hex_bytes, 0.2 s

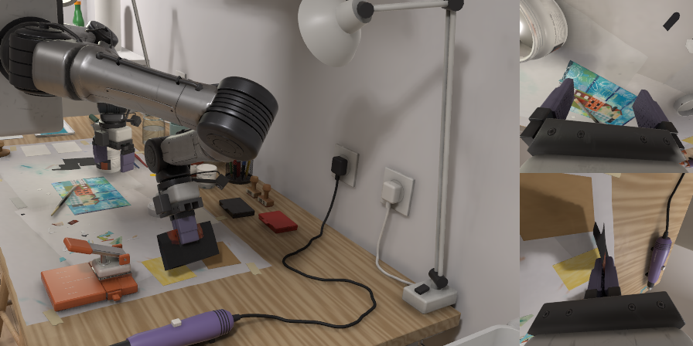R -111 515 1004, 31 86 -41, 53 -51 -68, 2. L -362 520 1429, 0 100 0, 82 0 -58, 94. Base. Camera 587, 2 35 94, 100 -7 0

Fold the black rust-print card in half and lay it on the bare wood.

73E99C93A6D97C3884FFF800800800800800800000800800800
